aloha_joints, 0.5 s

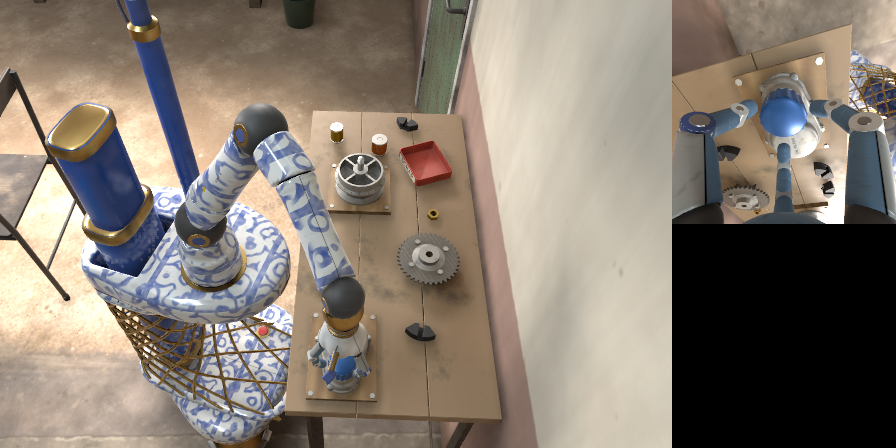R joints -21 25 -54 110 25 57 163, 443 -157 96, 0 0 -100, -89 46 0, 67, tips 0 -42 146, 36 20 146, -36 20 146. Torso joints 462. Base. Camera 590 -625 1202, -20 57 -80, 95 32 0
[-0.374, 0.443, -0.946, 1.925, 0.434, 0.992, 2.851, 0.47, 0.000, -0.042, 0.146, 0.036, 0.020, 0.146, -0.036, 0.020, 0.146, 0.462, 0.000, 0.000, 0.000]

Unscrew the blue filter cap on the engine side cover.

[-0.350, 0.479, -0.916, 1.952, 0.471, 0.941, 2.822, 0.51, 0.000, -0.044, 0.147, 0.038, 0.022, 0.147, -0.038, 0.022, 0.147, 0.462, 0.000, 0.000, 0.000]
